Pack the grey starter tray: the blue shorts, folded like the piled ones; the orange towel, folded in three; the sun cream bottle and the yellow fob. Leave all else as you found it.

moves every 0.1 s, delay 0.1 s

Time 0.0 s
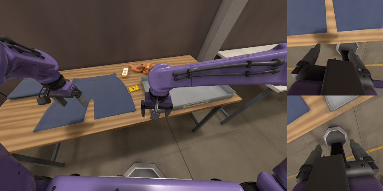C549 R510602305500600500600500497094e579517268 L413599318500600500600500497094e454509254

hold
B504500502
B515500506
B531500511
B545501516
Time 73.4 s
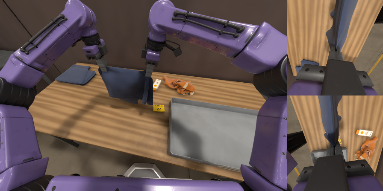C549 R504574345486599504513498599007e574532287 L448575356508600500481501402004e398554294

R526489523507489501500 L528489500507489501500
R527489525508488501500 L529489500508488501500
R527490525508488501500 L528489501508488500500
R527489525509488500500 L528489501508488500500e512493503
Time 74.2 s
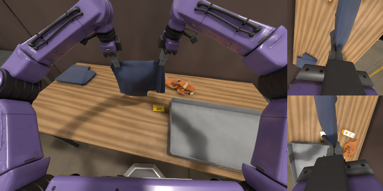C549 R520567360482597516487482597007e580536288 L466568356504598518507518402004e405549295

R527489525508488501500 L528489500508488500500
R526489524508488501500 L528489500508488500500
R526489524509488500500e505510505 L527489500508488500500e520488502
R525489524508488500500e504510505 L527489500508488500500e521488502
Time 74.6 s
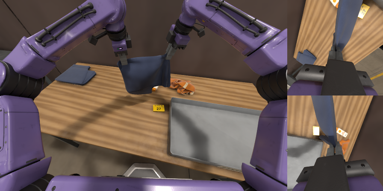C549 R529564369478595522474473593007e582538289 L475565356501596527520526406004e411544296

R522491521507490500500e502509505 L523490500507489500500e519490501
R518493516506492500500 L518492500506492500500
R510496509 L511495499504495500500
R505497504
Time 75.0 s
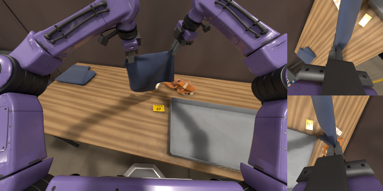C549 R536562375475593526464466587007e583542291 L482562356497594534531533411004e417541296

R501498501
hold
hold
hold
hold
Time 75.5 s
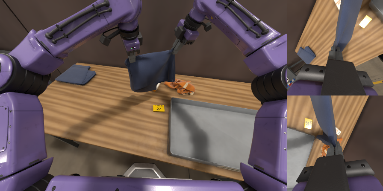C549 R537561376475593527463465586007e583542291 L483562356497594535532534412004e418540296

B500500496
B500500487
B500500472
R503499499 L502499500 B500500457
